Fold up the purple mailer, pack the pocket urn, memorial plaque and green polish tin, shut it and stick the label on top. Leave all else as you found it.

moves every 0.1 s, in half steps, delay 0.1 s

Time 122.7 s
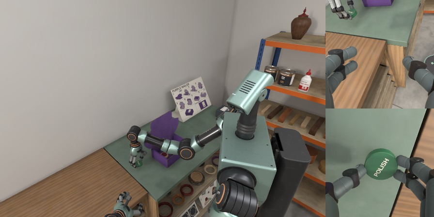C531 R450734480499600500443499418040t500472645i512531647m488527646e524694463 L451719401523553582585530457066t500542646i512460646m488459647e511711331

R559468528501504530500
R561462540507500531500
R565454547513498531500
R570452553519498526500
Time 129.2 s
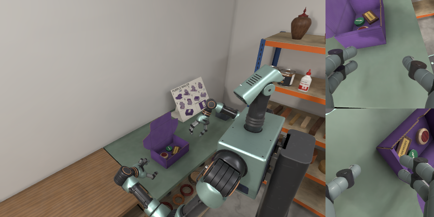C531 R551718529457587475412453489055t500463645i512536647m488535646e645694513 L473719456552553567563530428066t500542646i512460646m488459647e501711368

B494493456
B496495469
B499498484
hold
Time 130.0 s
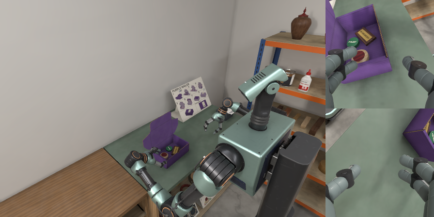C531 R573718534454587481412453502055t500463645i512536647m488535646e664694505 L485719474561553559552529420066t500542646i512460646m488459647e501711383

R504498498
hold
hold
hold
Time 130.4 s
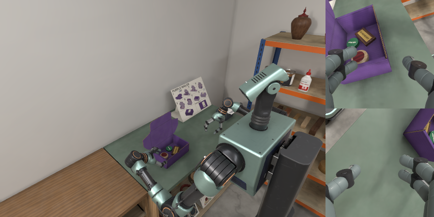C531 R574718534454587481412453502055t500463645i512536647m488535646e665694505 L486719474561553559552530420066t500542646i512460646m488459647e501711383

hold
R458498480483504506500t500505500i500495500m500495500 L472464523522496498500t500492500i500508500m500508500
R413500461463508510500 L443432546544490495500t500488500i500512500m500512500
R390500454455510513500t500505500i500495500 L426422556552488494500t500488500i500512500m500512500
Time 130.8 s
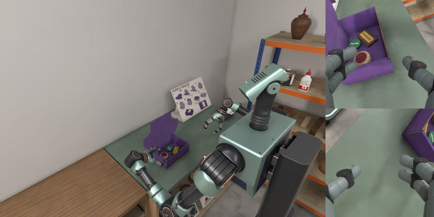C531 R571718533452585477413452506054t500464645i512535647m488534646e660698504 L484716476561549563553534422063t500541646i512461646m488460647e500710383

R386500452453512513500t500505500i500495500m500495500 L424418559556488494500t500497500i500502500m500502500
R392498451453512513500t500501500i500499500m500499500 L428416560556488494500t500490498i500508499m500508499
R394498451453512515500t500504499i500496499m500497499 L434418557552488494500t500498500i500501500m500502500
R394500451451512515500t500502500i500497500m500498500 L458444539536490496500t500491498i500507499m500507499
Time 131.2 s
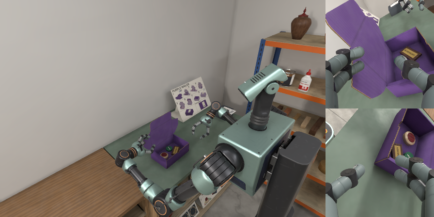C531 R546718523442568455419450530043t500470645i512530647m488529646e632710497 L468698490556517581560558445043t500530646i512471646m488470647e492704390

R392502453453510513500t500504500i500497500m500498500 L487478513t500501500i500500501m500501500
R392500451453510513500t500508498i500494498m500494499 L500496500
R398500453457512513500t500501500i500499500m500499500 Lt500503501
R434500469471508509500t500498501
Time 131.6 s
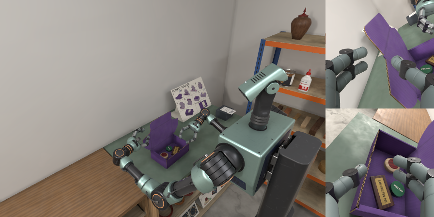C531 R522718512432542440427457553035t500474645i512526646m488526646e613712489 L462691495553503585564565458035t500526645i512474647m488474646e490701394

R479498488490504505500m500502501
hold
hold
hold
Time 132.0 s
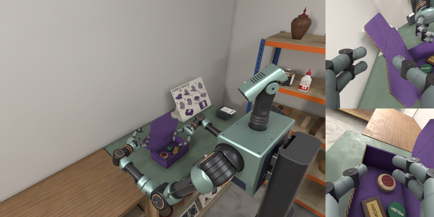C531 R513718508428531438431461561037t500473646i512526647m488527646e607712485 L462691495553503585564564458037t500528645i512473647m488474646e490701394

hold
R468524469500498500500 L517500530498498498500
R442546444500496500500 L535500563498496496500
R455546457 L540500572
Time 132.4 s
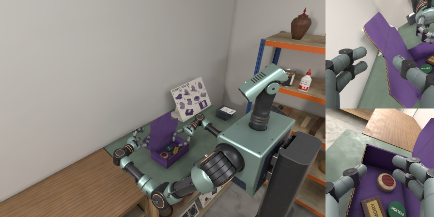C531 R511720506428531438431461560037t500472646i512526647m488527647e606712483 L463691497552504585564564458037t500528645i512473647m488474646e491702396

R488534485 L535502559503500506500
R504518498 L526502533520500536500
Rt500499500 L515500512539500566500
L510502497543498578500
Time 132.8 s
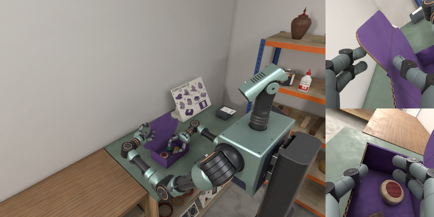C531 R505727500429530436430461560035t500475645i512526647m488527647e601712479 L470692510552503586558572462037t500528645i512473647m488474646e497702405

R502506502t500496500 L513500493540496576500
Rt500495501 L519504490541496580500i500501499
Rt500494501 L521508490542496588500
L521518492540494590500i500504499
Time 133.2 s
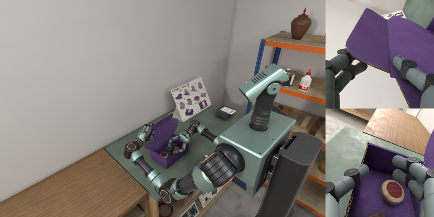C531 R505727500429530436430461560034t500475645i512526647m488527647e601712479 L473692509548505588508599491038t500527645i512471647m488474646e500705402

Rt500493501 L519526494535494583500
Rt500493502 L514534497523492564500i500505499
L510542499513492543500t500505501i500506499
Rt500492502 L506544503502490516500i500507499
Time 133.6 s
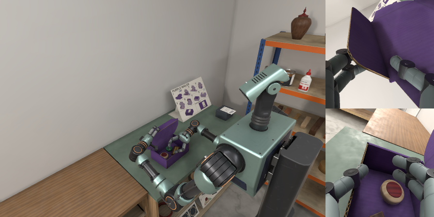C531 R505727500429530437430461560035t500475645i512526647m488527647e601712479 L476696507540507591452587514035t500524645i512470647m488474646e506710397

L503544506493490495500t500506501i500507499
L499540506488490479500i500507499
Rt500492502 L496536504487490473500t500506501
Rt500491502 L492524497492494483500i500507499
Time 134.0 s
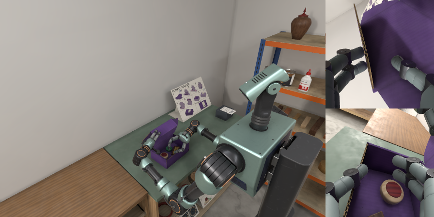C531 R505727500429530437430461560035t500474645i512526647m488527647e601712479 L477704507534510594451587509037t500526645i512471646m488473646e510713396

L482516482495498490500t500502501i500504500m500502500
L458508450495498489500t500495500m500506499
R506502503t500491501 L435504421491498477500t500490498i500506499m500509498
R518480522496504498500 L424502410484496449500t500488497i500508498m500511498
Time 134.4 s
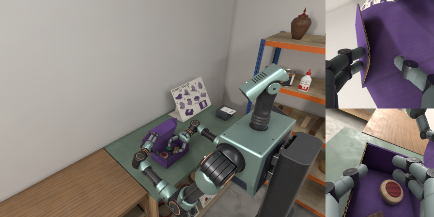C531 R505727500429530436430461560037t500473646i512526647m488527647e600712479 L472707503532510594460592504041t500529646i512472647m488469647e508713391

R531456549490510501500 L428502415478496424500t500502500i500501500m500501500
R544454576484516502500t500501500 L445498438475494414500i500497501
R555470595480520502500t500506499 L459496456474494412500
R557480602478522502500 L471498475474494412500
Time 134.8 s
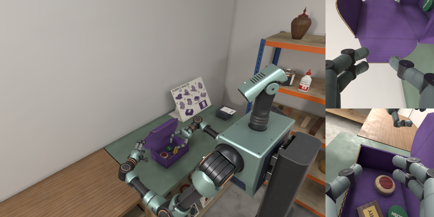C531 R510721510425526440434466567044t500465647i512526647m488527647e606712485 L457708486534508594507599489032t500524645i512476646m488475646e497708378

R553482601478520504500t500504499 L481500490474494412500
R553482599478520504500t500502500 L486500498474494412500
R551482597478522502500 L486500498474494412500
R541478598476524503500t500501500 L488500497474494412500
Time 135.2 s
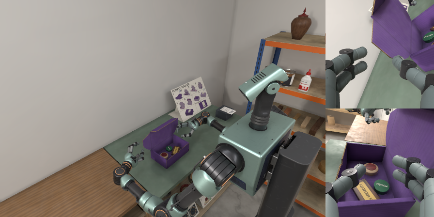C531 R521717532416515449446477581038t500471646i512526647m488527647e618708498 L452708483534504594566570473036t500527645i512474647m488474646e494706377

R527474600474524503500 L490500501475494414500
R500468597472526503500 L503500524478494430500
R479466589474526503500 L515498545484496447500
R482478552484516502500 L514498535491498471500
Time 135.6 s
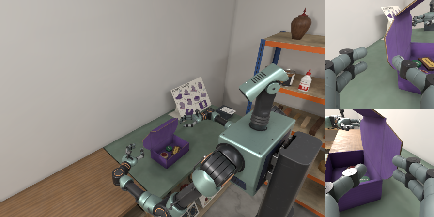C531 R526711554407505463462493592037t500472646i512526647m488527647e620702507 L450708485531502595594514469036t500527645i512474647m488474646e494706380

R494490517
L504498498500500498500
hold
hold
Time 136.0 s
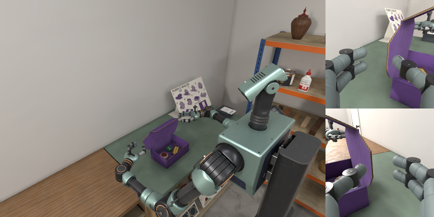C531 R524708562405502469469500595037t500472646i512526647m488527647e617699510 L451708490531502595595500469036t500527645i512474647m488474646e495707383

hold
L500500500
hold
hold
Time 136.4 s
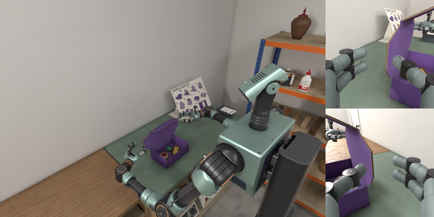C531 R524708562405502469469500595037t500472646i512526647m488527647e618699510 L451708490531502595595500469036t500527645i512474647m488474646e495707383

hold
hold
hold
R476498468500504500500t500505500i500495500m500495500 L529498527t500496500i500505500m500505500
R453498441500506500500 L554498550
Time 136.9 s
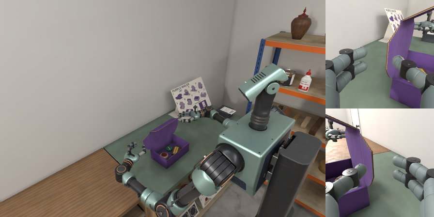C531 R523708561405502469469500595037t500472646i512526647m488527647e618699510 L452709490531502595595500469036t500527645i512474647m488474646e495707383

R460498444t500505500i500495500m500495500 L551496545t500496500i500506500
R481496470500502500500t500505500i500495500m500495500 L529496523t500496500i500506500m500505500
R493498487500502500500t500505500i500495500m500495500 L511498509t500496500i500506500m500505500
Rt500505500i500495500m500495500 Lt500496500i500506500
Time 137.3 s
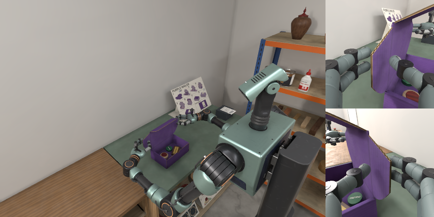C531 R516708552404502472472500596024t500479646i512520647m488521647e617705502 L460708499531501595595500469024t500522645i512481647m488480646e501709388

Rt500505500i500495500m500495500 Lt500496500i500506500m500505500
Rt500505500i500495500m500495500 L502498498t500496500i500506499m500505500
Rt500505500i500495500m500495500 Lt500496500i500506499
Rt500505500i500495500m500495500 Lt500496500i500505500m500505500
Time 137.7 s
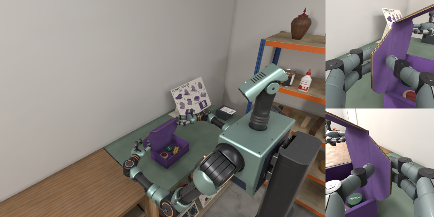C531 R515708552404502473472500596013t500485646i512514647m488515647e617705502 L460708499531502595595500469013t500517645i512488647m488485646e501710389

Rt500505500i500495500m500495500 Lt500496500i500504500m500505500
Rt500505500i500495500m500495500 Lt500496500i500504500m500505500
Rt500505500i500494500m500495500 Lt500496500i500505500m500505500
R502498496500504500500t500501500i500497500m500494500 L502498498500496500500t500501500m500505500
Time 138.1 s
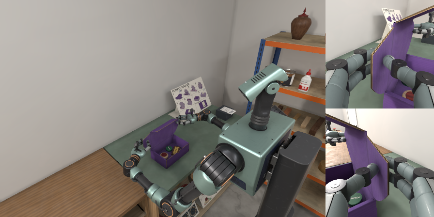C531 R515708552404502472472500596003t500490646i512510647m488510647e617705502 L460708499531502595595500469004t500513645i512493647m488491647e501710389

R505500489500520500500t500505497i500495498m500496498 L511498495500480500500t500499500i500501500m500501500
R510500479500538500500t500511494i500492495m500492495 L521500490500462500500t500494497i500504497m500503498
R513500468500550500500t500516492i500488494m500489494 L529498485500450500500t500488495i500508496m500506497
R510500467500556500500t500514493 L533498488500444500500t500485493i500512494m500511494
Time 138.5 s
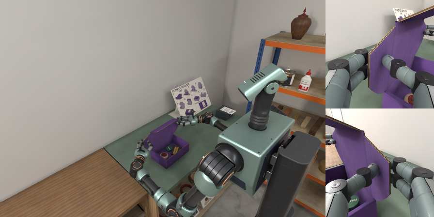C531 R516708550400502491491500600000t500492645i512509647m488509647e623711495 L462709498512502599599500488002t500511645i512493647m488492647e508714383

R506500467500556500500t500513494m500487494 L531498493500444500500t500487495
R503498470500548502500 L528496499502448500500t500489495m500512494
R499498470500534502500t500511495 L528496501502462502500t500490496i500513494m500513494
R499498468 L532496503t500491496
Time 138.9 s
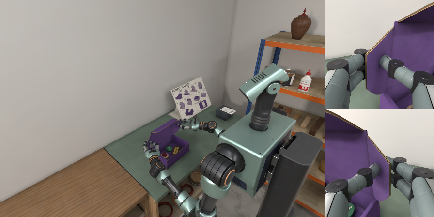C531 R518708544404502528528500596000t500493644i512509647m488509646e627719472 L468708496473502596596500527000t500508644i512493647m488492646e533721380

R494498466500498500500 L535498506500502500500m500512495
R490498465500488500500 L535500510500512498500
R486498467500486500500t500513493m500490496 L532500515500514498500
R483498472500488500500 L528498519500514500500t500489495m500509496
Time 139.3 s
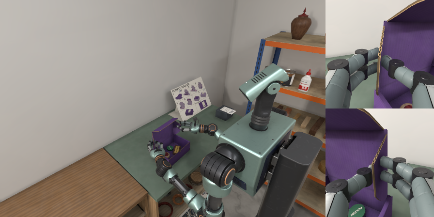C531 R517708538404502527527500596000t500491646i512508646m488507645e626721464 L474708497473502596596500527000t500509644i512494646m488494645e543721382

R489502473500492498500i500490496m500492497 L525502511498510500500
R503510472500498496500 L528510497496508498500
R516522464497504492500m500488496 L533520484494506499500
R522532461497506490500 L536530478490506497500
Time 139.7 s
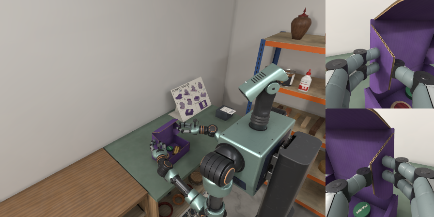C531 R517709534404503527527499596002t500492645i512511647m488511646e625721461 L478709496477503597597500523001t500510645i512492646m488493645e545721383

R524542463495506489500 L536540478488506497500
R522548465495506489500t500512494i500485494m500486494 L532550478487508495500
R519552470495508487500 L528554481487508495500
R512550477495506489500 L521552488488506497500
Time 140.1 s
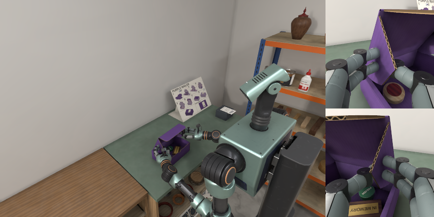C531 R523717527407510535535500594001t500493645i512512647m488510647e628721449 L484716491478509597598500522001t500510645i512492646m488492646e551720377

R508546481495504490500i500484494m500488495 L517548492488506497500
R503538488497502490500 L511540495490506497500
R501528492497502492500 L506528497
R502518498t500513494i500487496m500490496 L500516496t500486493i500514495m500509497
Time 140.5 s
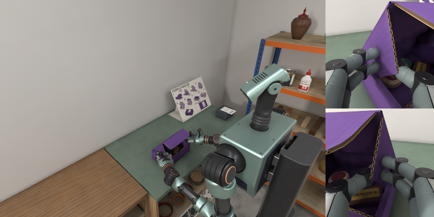C531 R525724525409515539540500592000t500492645i512510646m488508646e629720441 L487724488478514596597501522003t500512646i512491646m488493646e554720374

R500512500i500486495
L500508498t500485493i500515494m500508497
hold
Rt500513493i500489496
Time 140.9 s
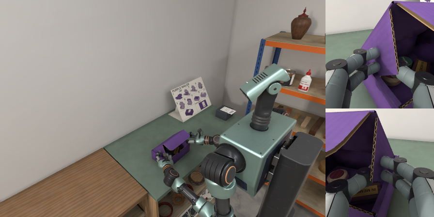C531 R526724525409515540540500592000t500492645i512508646m488508646e629720441 L486725488478515596598501522002t500512646i512492646m488494646e553720374

hold
Lt500492497i500507498m500504499
Lt500499500i500501500m500501500
Lt500501500i500499500m500499500
Lt500502500i500497500m500497500
Lt500503499i500496500m500496500
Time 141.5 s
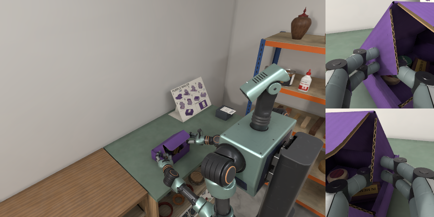C531 R526725525409516539540500592000t500492645i512508646m488508646e629720441 L486725488479515596598501521005t500514647i512491647m488493646e553720373

R498504498500498498500 Lt500507499i500491500m500490500
Lt500516499i500483500m500480500
Lt500521499i500476499m500475500
Lt500515500i500481500m500481500
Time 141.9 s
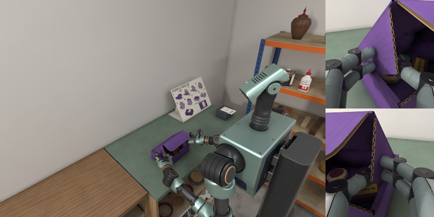C531 R526725525409516539539500592000t500492645i512508646m488508646e630720441 L486726488480516597598500520022t500522646i512482647m488483646e552720373

Li500489500
hold
hold
L506498495
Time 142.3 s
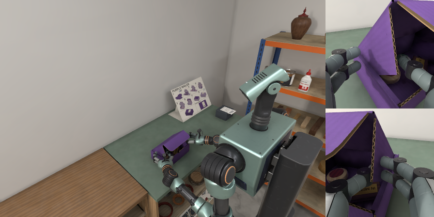C531 R526725525409516539539500592000t500492645i512508646m488508646e630720442 L486726488481516597598500520055t500537646i512464647m488464646e552720373

L513498487
L527496467
L544496445
L532494426
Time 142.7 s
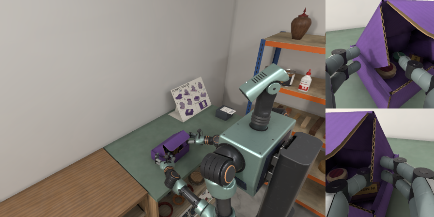C531 R526725525409516539539500592000t500492645i512508646m488508646e630720441 L490725483481516597598501520056t500537646i512464647m488464646e555719370

L491486416
Rt500514493i500490497m500489495 L463478422500506500500
L461468460494528501500
L470460499490550503500
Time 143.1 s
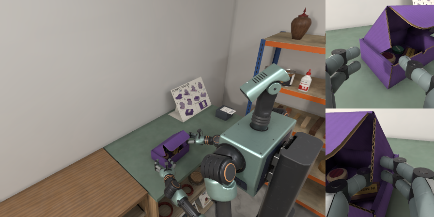C531 R526725525409516539539500592000t500492645i512508646m488508646e629720442 L489722467485517597599501515056t500537646i512464647m488464646e548715348

L477454527487564505500
L488454540485568508500
L497454543485568508500
L499452542485570506500
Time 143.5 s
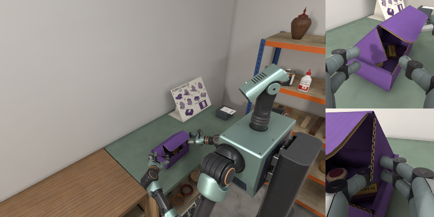C531 R525725525409516539539500592000t500492645i512508646m488508646e630720441 L485713473529527592595504469056t500537646i512464647m488464646e515712351

L501454546485570506500
L508454553487568505500
L527458565489558505500
L559480582492532505500
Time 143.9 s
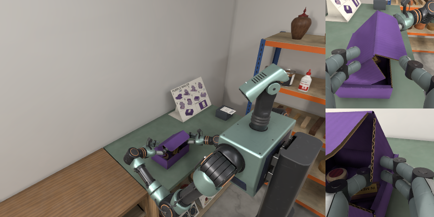C531 R525725525409516539540500592000t500492645i512508646m488508646e629720441 L487704483568536564568502427056t500537646i512464647m488464646e499709386

L574498585
L563510566
L540512538
L518506514
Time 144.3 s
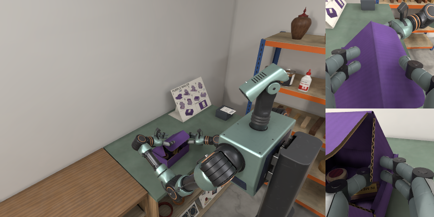C531 R525725525409516539539500592000t500492645i512508646m488507646e629720441 L500704498573539556561501421056t500537646i512464647m488464646e507706408

L504500502500500500500
hold
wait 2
Rt500512494i500493497m500492496 L502502498500500502500
R502502498t500505498i500497499m500497499 L502504498502498504500
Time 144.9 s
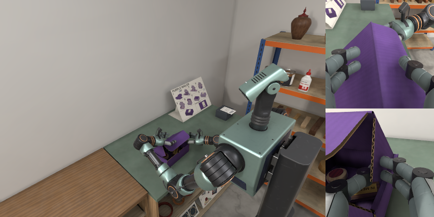C531 R525725525409516539539500592000t500492645i512508646m488507646e629720441 L501705499573539556561501421056t500537646i512464647m488464646e509707410

R509502491t500499500i500501500m500501500 L502504496
R522500482t500498500i500502500m500502500 L502502496502500504500
R544500463t500497500i500503500m500503500 L502502496504500504500
R562498455500496500500t500496500i500504500m500504500 L504502496
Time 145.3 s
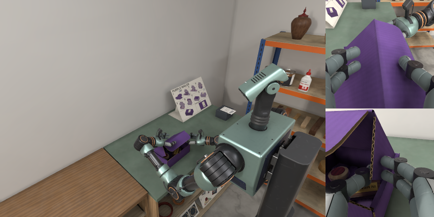C531 R528725523409517539539500592004t500489646i512510646m488509646e631719440 L501706499571540557561504421056t500537646i512464647m488464646e510708409

R552498478500482504500t500488499i500511500m500511500 L504502496502500502500
R532500513503466510500t500487499i500512500m500513500 L504502498502500504500
R518506534503458512500t500490500
R507506542501452506500t500496500 L502504502500498502500
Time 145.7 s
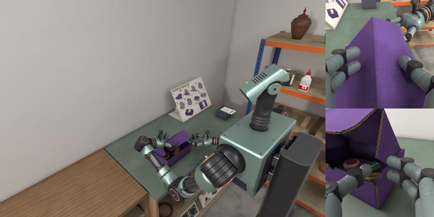C531 R537726520403512523523500597025t500478645i512520646m488520646e647718446 L501706498571540558561507421056t500537646i512464647m488464646e510708408

R480504540501446492500 L502502498502498502500
R458506539502442480500 L501502494
R459512529502452480500 L499502492504500504500
R475520515500468486500 L499504494
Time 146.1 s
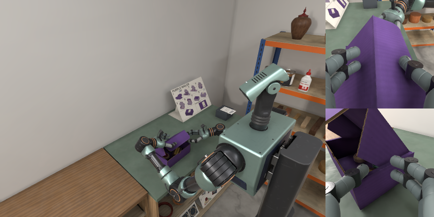C531 R532728528403520484483499599031t500476645i512523646m488524646e644717476 L502707498570540559562508422056t500537646i512464647m488464646e511709407

R490514501501482492500 L502506496507500507500
R498506498 L502510496513500513500
L500516500516500516500
L494522505516500516500
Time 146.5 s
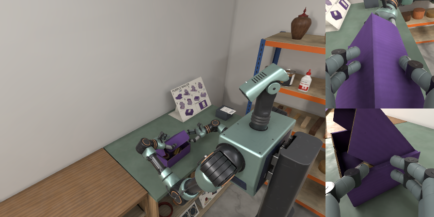C531 R530730529407524472472500596031t500476645i512523646m488524646e635716484 L502709498567541562561518423056t500537646i512464647m488464646e512710405

R500506498t500499501 L491526507516500514500
L489528507513500513500
L491530507511500511500t500501499
L491532507509500509500
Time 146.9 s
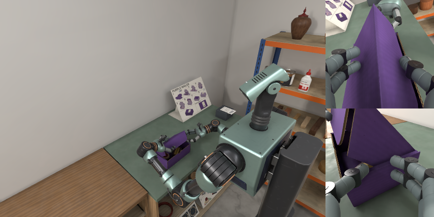C531 R530730529407524472472500596031t500475645i512523646m488524646e635716484 L500714500563540567558532425057t500538646i512464647m488464646e514712404

L496532502513500511500
L504532496518500516500
L509528489518500516500t500496500i500503500m500504500
L513528487513500513500t500493500i500505499m500510499
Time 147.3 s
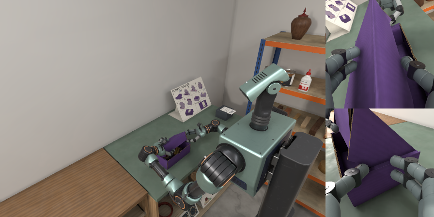C531 R530730529407524472472500596031t500475646i512523646m488524646e635716484 L500720500559538571554547430061t500539645i512464647m488458646e516713401

R502496500 L515524486496500498500t500490499i500511498m500517498
R507484505 L516520484476500481500t500487498i500519497m500524497
R529468523 L516520484460500468500t500486498i500518498m500523499
R555454544 L513526487451500459500t500485497m500525499
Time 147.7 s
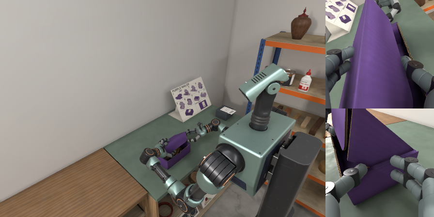C531 R532729530407525473472500596035t500472647i512523646m488524646e636715485 L501721498560538571556543429067t500538645i512458646m488450646e519715398

R568454553 L508518495457500460500t500489498m500519499
R566454549 L506514497466502467500t500494499i500501500m500515499
R542468534 L504522498473502477500t500497500i500496501m500514500
R516488514 L504524500480500482500t500498499i500494501m500513500
